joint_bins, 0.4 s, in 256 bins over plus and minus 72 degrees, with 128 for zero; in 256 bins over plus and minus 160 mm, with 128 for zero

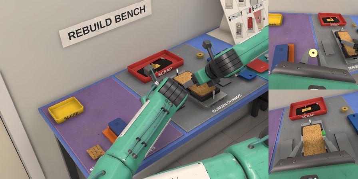R joints 81 18 -88 115 -144 96 93, 584 14 44, 72 0 -70, 0 -100 0, 74. L joints 77 71 -76 138 51 -64 -123, 532 245 88, 69 -22 -68, -29 -96 1, 28. Torso joints 479. Base. Camera -119 690 719, 70 -41 -58, -56 -82 -11

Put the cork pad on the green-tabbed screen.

128 128 128 128 127 128 128 148 128 128 128 128 128 128 128 0 128 128 128 128
